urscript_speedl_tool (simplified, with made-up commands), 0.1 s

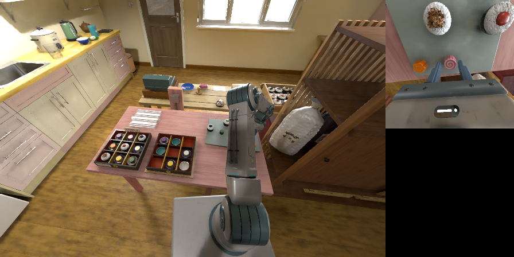R 411 720 598, 0 100 -1, 18 1 98, 42. Base. Camera 1570, 0 75 66, 100 0 0

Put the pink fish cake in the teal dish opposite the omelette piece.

speedl(in_tool([-0.002, 0.004, 0.021, 0.00, 0.00, 0.00]), a=5)
rq_move(158)
set_base([0.000, 0.000, 0.00])
